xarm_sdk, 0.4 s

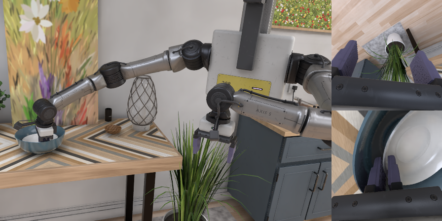R 406 -754 812, -12 -23 -97, -49 -83 26, 9. L 449 1 999, 0 0 -100, 0 -100 0, 94. Base. Camera 1214 171 1367, -87 -38 -31, -43 90 8
right.set_servo_cartesian([405.7, -753.7, 811.7, 165.1, -0.9, -30.5])
right.set_gripper_position(77)
left.set_servo_cartesian([448.8, 0.9, 998.9, 180.0, 0.0, 0.0])
left.set_gripper_position(850)
base.move(0.0, 0.0, 0.0)

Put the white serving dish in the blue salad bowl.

right.set_servo_cartesian([407.1, -750.0, 800.3, 170.0, -1.0, -30.5])
right.set_gripper_position(163)
left.set_servo_cartesian([448.7, 1.9, 998.7, 180.0, 0.0, 0.0])
base.move(-0.1, 0.1, 0.0)
